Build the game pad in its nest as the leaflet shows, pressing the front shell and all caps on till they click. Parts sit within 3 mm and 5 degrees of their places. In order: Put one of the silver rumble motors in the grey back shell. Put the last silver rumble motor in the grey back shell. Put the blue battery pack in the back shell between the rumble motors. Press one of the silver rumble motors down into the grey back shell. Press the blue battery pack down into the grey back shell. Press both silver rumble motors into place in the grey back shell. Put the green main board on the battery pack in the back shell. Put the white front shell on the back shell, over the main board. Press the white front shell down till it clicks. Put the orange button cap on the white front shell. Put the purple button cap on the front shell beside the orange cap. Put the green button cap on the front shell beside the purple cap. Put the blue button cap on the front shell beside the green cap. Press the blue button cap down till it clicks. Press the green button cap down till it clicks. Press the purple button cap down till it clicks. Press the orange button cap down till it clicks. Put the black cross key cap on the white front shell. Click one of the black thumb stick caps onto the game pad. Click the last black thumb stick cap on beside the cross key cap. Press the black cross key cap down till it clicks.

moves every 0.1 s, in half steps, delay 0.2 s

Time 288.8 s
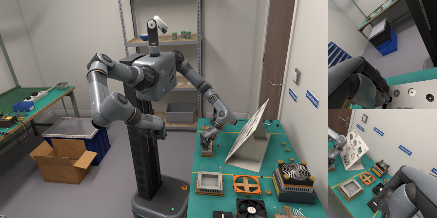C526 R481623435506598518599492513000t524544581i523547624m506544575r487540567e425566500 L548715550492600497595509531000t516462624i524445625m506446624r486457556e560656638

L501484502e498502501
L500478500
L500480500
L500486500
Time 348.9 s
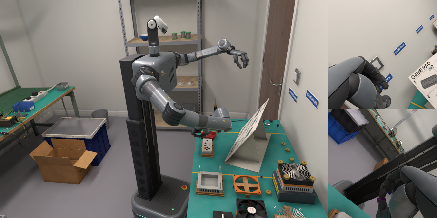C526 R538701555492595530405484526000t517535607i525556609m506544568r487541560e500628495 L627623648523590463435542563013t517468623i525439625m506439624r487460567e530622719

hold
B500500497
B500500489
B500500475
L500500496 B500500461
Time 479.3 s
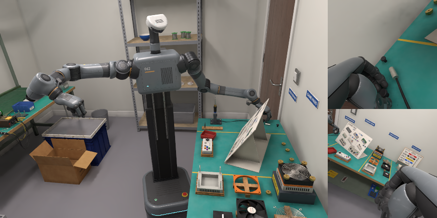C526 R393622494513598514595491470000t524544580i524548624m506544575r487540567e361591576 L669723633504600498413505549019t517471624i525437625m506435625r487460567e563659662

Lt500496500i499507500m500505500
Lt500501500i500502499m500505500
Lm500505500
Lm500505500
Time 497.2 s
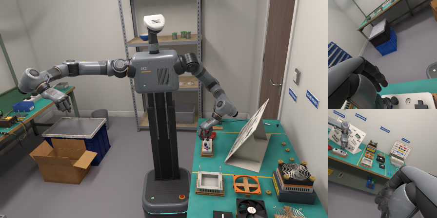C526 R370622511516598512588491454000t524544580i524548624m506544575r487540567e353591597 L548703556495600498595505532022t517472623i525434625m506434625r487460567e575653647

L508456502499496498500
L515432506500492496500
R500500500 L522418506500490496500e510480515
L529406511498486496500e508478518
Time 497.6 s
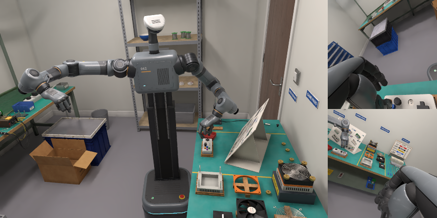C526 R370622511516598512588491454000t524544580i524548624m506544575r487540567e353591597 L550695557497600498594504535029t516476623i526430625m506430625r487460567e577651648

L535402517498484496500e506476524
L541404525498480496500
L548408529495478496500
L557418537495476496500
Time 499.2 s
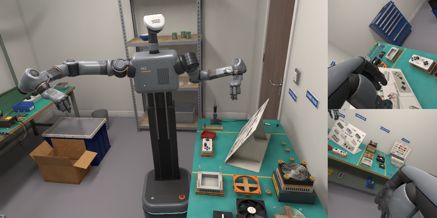C526 R370622511516598511588491454000t524544580i524548624m506544575r487540567e353591597 L606657598511597480540514591030t516476623i526430625m506430625r487460567e548644673

L585530556494464497500
L585532551496462497500e501512490
L585532547497462499500e509512488
L583534539499462498500e515510490
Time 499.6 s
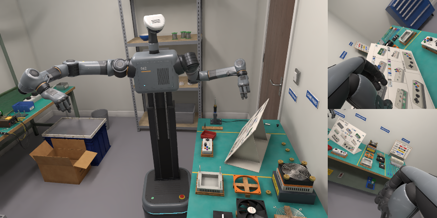C526 R370622511516598511588491454000t524544580i524548624m506544575r487540567e353591597 L625663610518596479515518597030t516476623i526430625m506430625r487460567e546646672

L582534533500464500500e519508489
L581534526500464500500
L580536520501462502500
L576540513502462504500
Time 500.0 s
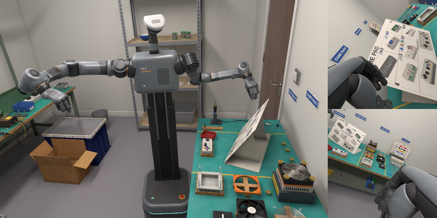C526 R370622511516598511588491454000t524544580i524548624m506544575r487540567e353591597 L642670618522596483488520597030t516476623i526430625m506430625r487460567e551647670

L575540507503464505500
L573540501503464505500
L571542497502464508500
L568544495502464508500e541506471
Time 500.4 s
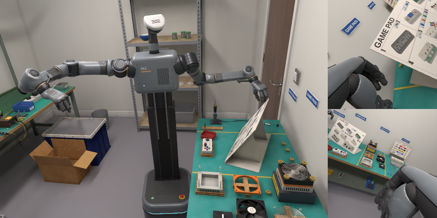C526 R370622511516598511588491454000t524544580i524548624m506544575r487540567e353591597 L658679621521597490461517591030t516476623i526430625m506430625r487460567e558648667

L564546492502464508500
L560550490501464506500
L556554490499464507500
L551558488499464507500
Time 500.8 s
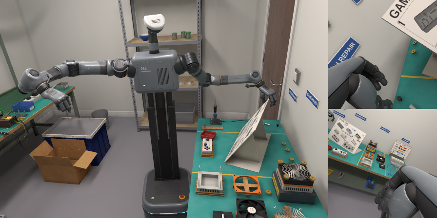C526 R370622511516598511588491454000t524544580i524548624m506544575r487540567e353591597 L672689620516599496438513577030t516476623i526430625m506430625r487460567e567649660

L546562484499464507500
L540568481498464508500
L531572478498466508500
L521570477499468507500
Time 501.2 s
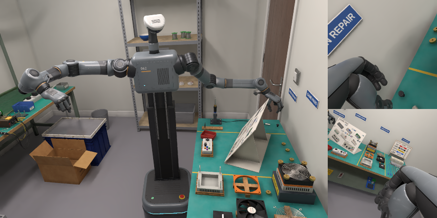C526 R370622511516598511588491454000t524544580i524548624m506544575r487540567e353591597 L682702618510600498419509558030t516476623i526430625m506430625r487460567e574650653

L513564477498472505500
L506550483497480504500
L502534487498488501500
L501516493500494500500
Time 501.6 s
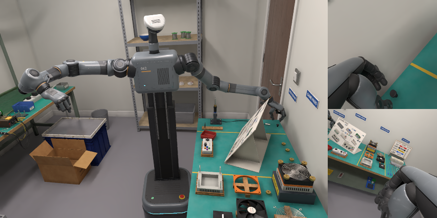C526 R370622511516598512588491454000t524544580i524548624m506544575r487540567e353591597 L685716614505600498409505540030t516476623i526430625m506430625r487460567e577652645

hold
L500500500
hold
L500502500
L505512497
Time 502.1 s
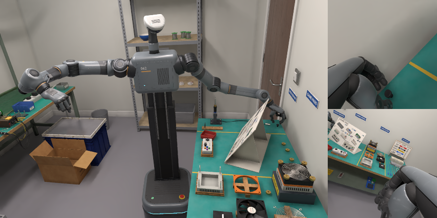C526 R370622511516598511588491454000t524544580i524548624m506544575r487540567e353591597 L685718613505600498408505538030t516476623i526430625m506430625r487460567e578652644

L509524495
L507528496
L505526497
L502520499
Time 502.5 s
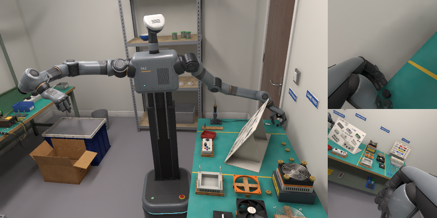C526 R370622511516598511588491454000t524544580i524548624m506544575r487540567e353591597 L686722612505600498408505538030t516476623i526430625m506430625r487460567e580652641

L500514500
L498510501
hold
hold
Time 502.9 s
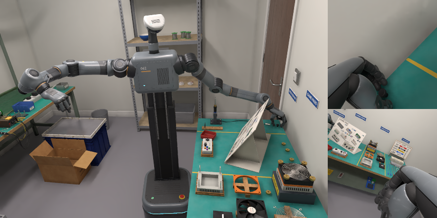C526 R370622511516598511588491454000t524544580i524548624m506544575r487540567e353590597 L686724612505600498408506538030t516476623i526430625m506430625r487460567e581652639

Lt501501501
L500506500t501498501i500503500m500503500
L499496503t501496501i500505500m500505500
L497488504t500495500m500505500
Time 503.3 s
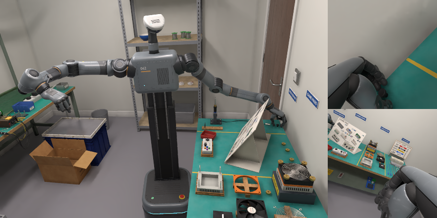C526 R370622511516598511588491454000t524544580i524548624m506544575r487540567e353591597 L687724612505600498408505538029t516476624i526431625m506431625r487460567e581652639

L498486501t500494500i500505500m500505500
Lt500494500i500505500m500505500
Lt500495500i500505500m500505500
Lt500495500i500505500m500505500
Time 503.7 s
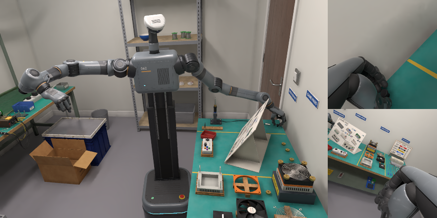C526 R370622511516598511588491454000t524544580i524548624m506544575r487540567e353591597 L686722612505600498408505538015t517469624i525438625m506438625r487460567e580652641

Lt500495500i500505500m500505500
Lt500499500m500501500
Lt501495498i500502499m500502499
Lt501491497i500503499m500503498r500500497
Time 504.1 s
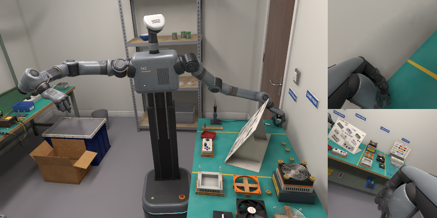C526 R370622511516598511588491454000t524544580i524548624m506544575r487540567e353590597 L686722612505600498408505538010t517467625i525441625m506441625r487460567e580652641

Lt501489496i500503498m500504497
Lt501492498m500503498r500500497
Lr500500497
L500496500t500494499m500504499r500500497
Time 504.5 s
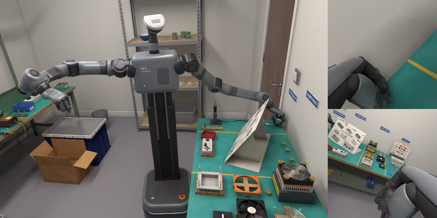C526 R370622511516598512588491454000t524544580i524548624m506544575r487540567e353591597 L686722612505600498408505538009t517465623i525440625m506441624r487460564e580652641

L500480500t500494498r500500497e496502505
L501464502e494500515
L501458502t501493498r500500497
L500464500
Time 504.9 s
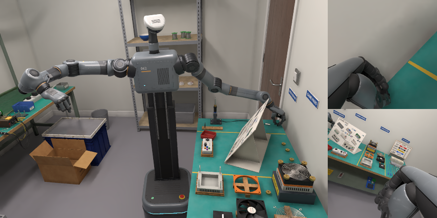C526 R370622511516598512588491454000t524544580i524548624m506544575r487540567e353591597 L686719612505600498408505538009t517466623i525441624m506441625r487460560e579652643

L500478500
Lt501492498r500499499
Lm500504498
Li500504499r500499499
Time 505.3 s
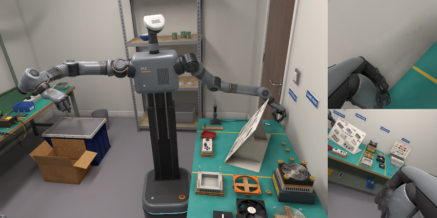C526 R370622511516598511588491454000t524544580i524548624m506544575r487540567e353591597 L686714613505600498408505538009t517466623i525441624m506441625r487460558e578651645

L499496498r500499499
L495478498500506500500r500499499
L490458499500512500500t501491497r500499499
L479436500500522500500
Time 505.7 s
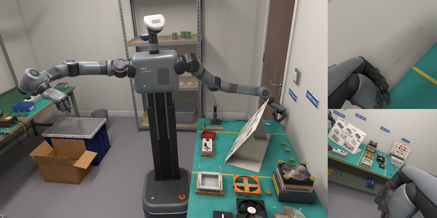C526 R370622511516598512588491454000t524544580i524548624m506544575r487540567e353591597 L686712612505600498408505539009t517466623i525441624m506441624r487458557e578651646

L466422500500530500500r500499500
L454420503498534501500i500505499m500505498
L447424504498536501500
L442432507499538503500i500506498e475490534
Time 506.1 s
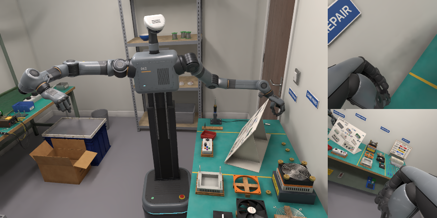C526 R370622511516598512588491454000t524544580i524548624m506544575r487540567e353591597 L679697612505600497418506557009t517465623i525440625m506441624r486457556e574648654

L439438506501538502500
L438446507499538503500
L436452508498538501500
L432456510498538501500
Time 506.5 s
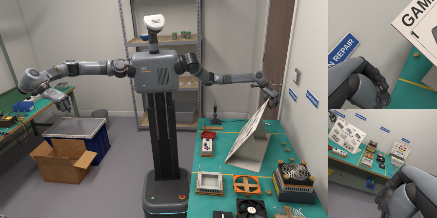C526 R370622511516598512588491454000t524544580i524548624m506544575r487540567e353591597 L666683613504600496436505577008t517466623i525441624m506441624r486457557e569646662

L431458511499540503500
L430460506499540503500
L429462503499538503500
L426464495501538502500e475496516
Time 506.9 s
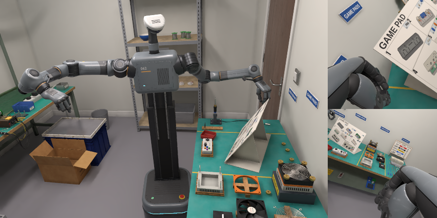C526 R370622511516598511588491454000t524544580i524548624m506544575r487540567e353591597 L651674615503600495461506592008t517466623i525441624m506441624r486457557e563643668

L425466489500538500500
L425466484498538501500
L420466480499538503500
L418468472499538503500
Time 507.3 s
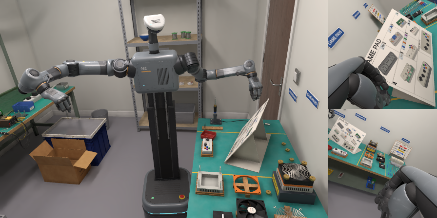C526 R370622511516598511588491454000t524544580i524548624m506544575r487540567e353591597 L635667613502600495487505599008t517466623i525441624m506441624r486457557e558642672

L418470467499538503500
L419470460499538503500
L416470455501538502500e497502499
L413472450500538500500
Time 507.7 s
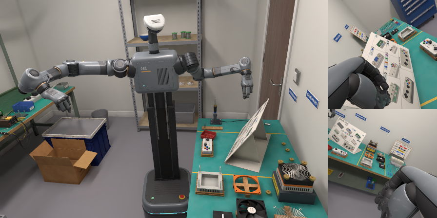C526 R370622511516598511588491454000t524544580i524548624m506544575r487540567e353591597 L618660607499600495515505599008t517466623i525441624m506441624r486457557e555640674

L412474444498538501500
L412474439499538503500
L412474436499538503500
L413478434499538503500
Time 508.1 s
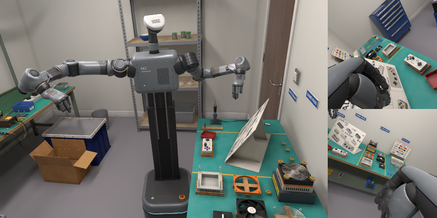C526 R370622511516598511588491454000t524544580i524548624m506544575r487540567e353591597 L599654595498600495542505591008t517466623i525441624m506441624r486457557e556641673

L414482431498536501500e543512470
L413488429498534501500e548516462
L413498429498534501500e551514456
L414512431498536501500e549514452
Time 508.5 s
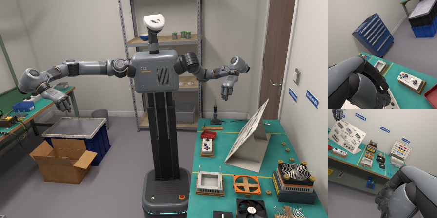C526 R370622511516598511588491454000t524544580i524548624m506544575r487540567e353591597 L580651581497600496565505576008t517466623i525441624m506441624r486457557e565643667

L416528434498536501500e544516446
L422546438500532500500
L428562444498530501500
L439576451498526501500
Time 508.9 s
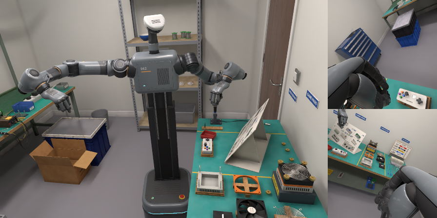C526 R370622511516598511588491454000t524544580i524548624m506544575r487540567e353591597 L560658566496600498583504555008t517466623i525441624m506441624r486457557e575646657

L448588460498524501500
L458598469498520501500
L465604474498516501500
L473606480498512501500
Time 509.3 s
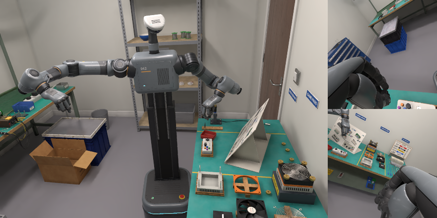C526 R370622511516598511588491454000t524544580i524548624m506544575r487540567e353591597 L550675559496600498591505541008t517466623i525441624m506441624r486457557e577650649

L479606487498510501500e476524490
L486596492500508500500e477522492
L490582494500506500500
L494562497
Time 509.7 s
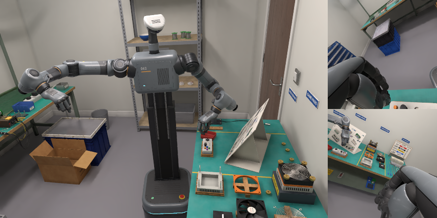C526 R370622511516598511588491454000t524544580i524548624m506544575r487540567e353591597 L546697555495600499594505534008t517466623i525441624m506441624r486457557e573655646

L497542499
L498520501
L500506500
hold
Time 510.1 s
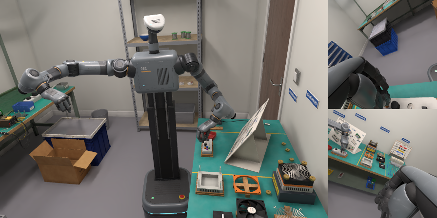C526 R370622511516598512588491454000t524544580i524548624m506544575r487540567e353591597 L545707555495600498594505533008t517466623i525441624m506441624r486457557e571657646

hold
hold
L505502509502502495500
L508504518504502486500
L511506524506500483500
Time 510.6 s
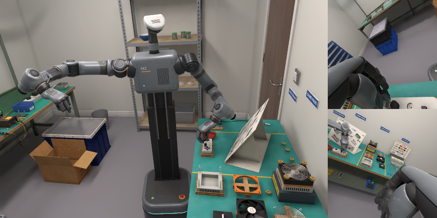C526 R370622510516598512588491454000t524544580i524548624m506544575r487540567e353591597 L546707556498600499595502532008t517466623i525441624m506441624r486457557e571656646

L512508525507498480500
L513510527507500480500
L509508525507500480500
L507512517506500483500
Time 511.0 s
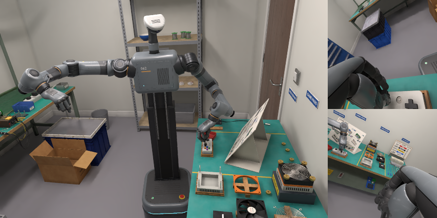C526 R370622511516598511588491454000t524544580i524548624m506544575r487540567e353591597 L548709561510599504594489532008t517466623i525441624m506441624r486457557e573653649

L503514510504500486500t500491498
L499514503504500491500
L497512499503500494500
L499508498
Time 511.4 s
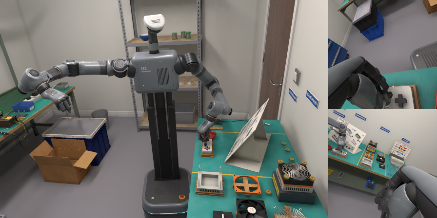C526 R370622511516598511588491454000t524544580i524548624m506544575r487540567e353591597 L549711564521598507592478532008t516466624i525441624m506441624r486457557e575651649

L500502500499500498500
hold
hold
L501504502
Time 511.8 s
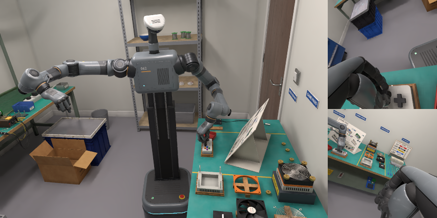C526 R370622511516598512588491454000t524544580i524548624m506544575r487540567e353591597 L549712563523597508592476532008t516466624i525441624m506441624r486457557e575652649

L499506503
L499508503
L501508502
hold
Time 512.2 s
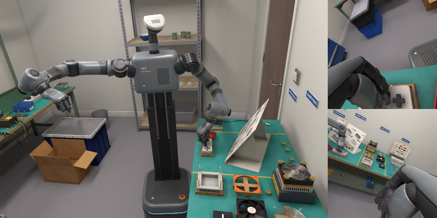C526 R370622511516598512588491454000t524544580i524548624m506544575r487540567e353591597 L549713564523597507592476532008t516466624i525441624m506441624r486457557e575652649

hold
L502506499
hold
hold
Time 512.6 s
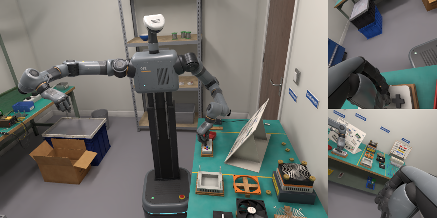C526 R370622511516598511588491454000t524544580i524548624m506544575r487540567e353591597 L549713564523597507592476532008t516466624i525442624m506441624r486457557e575652649

L500504500
L497502499
L495502498
L495502498501500502500
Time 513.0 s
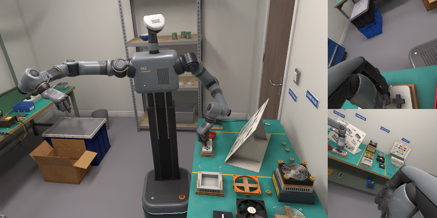C526 R370622511516598511588491454000t524544580i524548624m506544575r487540567e353591597 L549713564523597507592476532008t516466624i525442624m506441624r486457557e575652649

L500502500496500514500t502490497i500504499
L508500502492500527500
L512502505489500534500
L514504504488500532500
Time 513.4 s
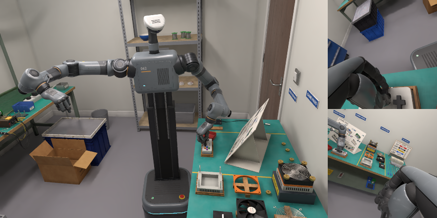C526 R370622510516598512588491454000t524544580i524548624m506544575r487540567e353591597 L549713564513599505594486532008t517466624i525441624m506441624r486457557e573652651

L511504503492500523500
L507502501496500514500
L503502501497500506500
hold
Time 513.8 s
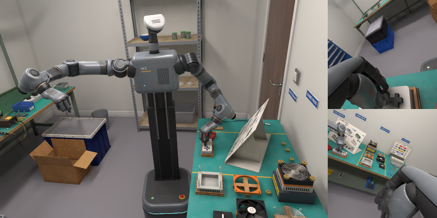C526 R370622511516598511588491454000t524544580i524548624m506544575r487540567e353591597 L550714564496600499595505532008t517466623i525441624m506441624r486457557e570652653

hold
hold
hold
L500504500t502481493i499510496m500509495r500501501
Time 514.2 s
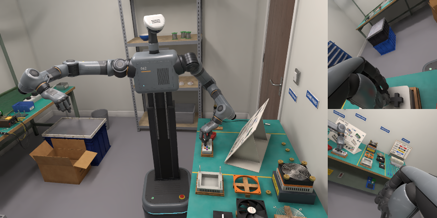C526 R370622511516598511588491454000t524544580i524548624m506544575r487540567e353591597 L550714564495600498594506532008t517466623i525441624m506441624r486457557e570652653

L500506500t504469486i499516493m500515492
L500506500t505463481i498519492m500518490
hold
Li498519492m500518490r500499499
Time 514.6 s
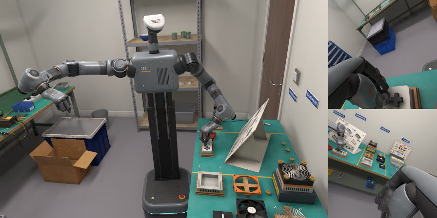C526 R370622511516598511588491454000t524544580i524548624m506544575r487540567e353591597 L550714564495600498595506532006t517464623i524442624m506442624r487458557e570652653

Lm500519490
L500506500
L500510500
L503516501
L503520501e492508498
L503522501502500499500e491510496
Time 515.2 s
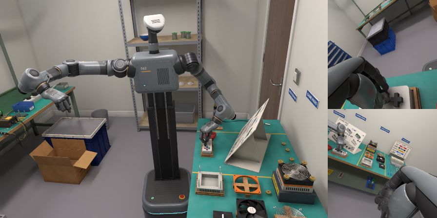C526 R370622511516598511588491454000t524544580i524548624m506544575r487540567e353591597 L550714564495600498594506532006t517464623i524442624m506442624r486457557e570652653

Lt506464480m500518490
hold
hold
L503528501
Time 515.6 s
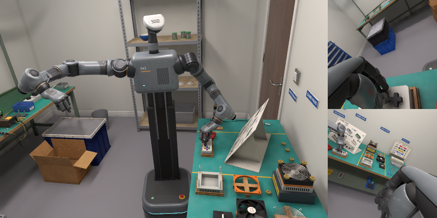C526 R370622511516598511588491454000t524544580i524548624m506544575r487540567e353591597 L550714564495600497595506532005t517464623i524442624m506442624r486457557e569653653

L503534501
L503534501
hold
hold
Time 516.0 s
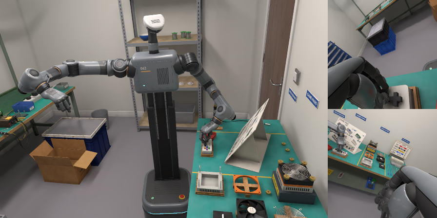C526 R370622511516598511588491454000t524544580i524548624m506544575r487540567e353591597 L550715564495600497595506532006t517464622i524442624m506442623r486457557e569653653

hold
L503524501
L503516501
L503510501
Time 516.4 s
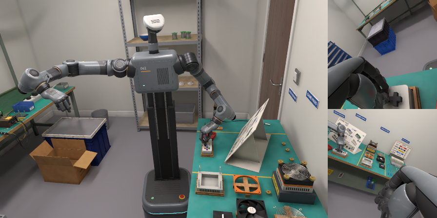C526 R370622511516598511588491454000t524544580i524548624m506544575r487540567e353591597 L550715564495600497595506532006t517464622i524442624m506442623r486457557e569653653

L500504500
L500504500
hold
R502500499 L501504502
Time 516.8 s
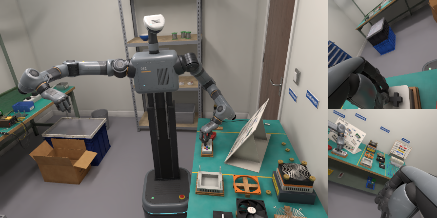C526 R370622511516598511588491454000t524544580i524548624m506544575r487540567e353591597 L550714564495600498595505532006t517464622i524442624m506442624r486457557e569653653

hold
Lt504472487i499514494m500514493
L500504500t501490497i500505498m500505498
Lt500501500i500499500m500499500
L500502500t500501500i500499500m500499500
